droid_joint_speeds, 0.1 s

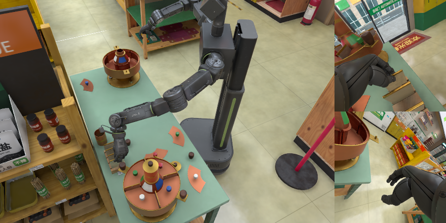R joints 113 77 -118 115 60 -61 59, 511 -360 173, 0 -1 -100, 98 -20 0, 34, tips 12 16 104, 20 62 105, 5 63 106, -8 34 56, -18 32 50. L joints 98 58 -128 60 68 -74 137, 533 620 95, 26 15 -95, 50 -87 0, 0, tips 13 -35 103, 20 -44 105, 5 -44 105, -8 -34 52, -17 -34 47. Torso joints 663. Base. Camera 246 1269 1170, 4 -68 -74, -100 -7 1

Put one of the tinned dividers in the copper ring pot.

[0.00, 0.00, 0.00, 0.00, 0.00, 0.00, 0.00, 0.58, 0.000, 0.000, 0.000, 0.000, 0.000, 0.000, 0.000, 0.000, 0.000, 0.000, 0.000, 0.000, 0.000, 0.000, 0.000, 0.16, 0.07, 0.01, 0.10, -0.04, -0.13, -0.06, 1.00, 0.000, 0.000, 0.000, 0.000, 0.000, 0.000, 0.000, 0.000, 0.000, 0.000, 0.000, 0.000, 0.000, 0.000, 0.000, 0.000, 0.000, 0.000, 0.00]
